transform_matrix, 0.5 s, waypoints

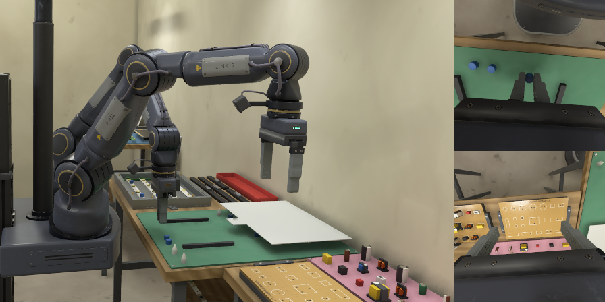R 387 -619 258, 0 0 -100, 0 100 0, 110. L 284 -118 40, 0 0 -100, 1 100 0, 14. Base. Camera -70 -1522 465, 35 92 -15, 94 -35 6
right matrix: -1.000 0.001 -0.002 0.387 0.001 1.000 0.001 -0.619 0.002 0.001 -1.000 0.258; gripper: 0.110
left matrix: -1.000 0.013 0.003 0.284 0.013 1.000 0.001 -0.118 -0.003 0.001 -1.000 0.040; gripper: 0.014
base: 0.000 0.000 0.000

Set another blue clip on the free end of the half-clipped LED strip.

right matrix: -1.000 0.001 -0.001 0.387 0.001 1.000 0.000 -0.619 0.001 0.000 -1.000 0.258
left matrix: -1.000 0.013 0.002 0.296 0.013 1.000 0.002 -0.036 -0.002 0.002 -1.000 0.079; gripper: 0.000
